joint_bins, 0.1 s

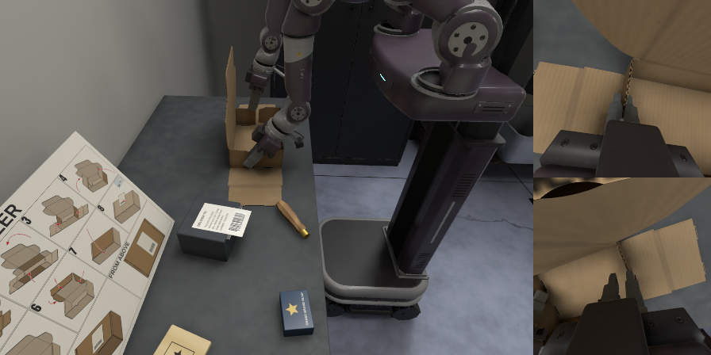R joints -8 51 15 100 4 -1 11, 496 -127 87, 26 4 -96, -11 -99 -7, 15. L joints -16 56 33 94 18 -39 3, 492 107 27, 59 3 -81, 6 -100 2, 6. Torso joints 779. Base. Camera 406 834 604, 4 -75 -66, -100 -5 0

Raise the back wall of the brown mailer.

130 123 131 135 114 113 135 42 128 128 128 128 127 128 130 1 128 128 128 128
